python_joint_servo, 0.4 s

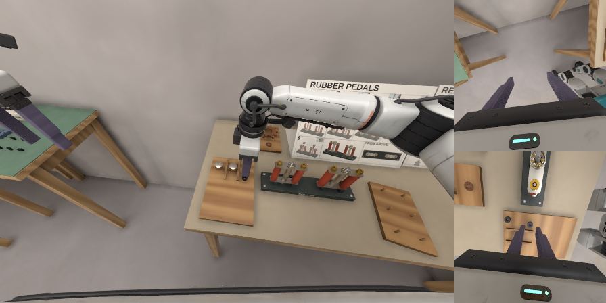R joints 86 24 -87 98 -94 92 -5, 445 -70 81, 0 -1 -100, -98 19 0, 30. L joints -35 114 42 91 109 -94 4, 434 453 229, 0 0 -100, -22 -98 0, 92. Torso joints 382. Base. Head -1 48. Camera 149 -1 499, 67 -1 -75, -2 -100 0
right.servo_j([1.493, 0.421, -1.524, 1.705, -1.643, 1.603, -0.095])
right.gripper.move(0.030)
left.servo_j([-0.609, 1.986, 0.730, 1.586, 1.908, -1.637, 0.068])
left.gripper.move(0.092)
torso.move(0.382)
base.move(0.000, 0.000, 0.000)
head.move(-0.016, 0.842)

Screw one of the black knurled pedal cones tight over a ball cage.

right.servo_j([1.460, 0.422, -1.545, 1.698, -1.675, 1.567, -0.145])
left.servo_j([-0.608, 1.985, 0.730, 1.586, 1.908, -1.637, 0.067])
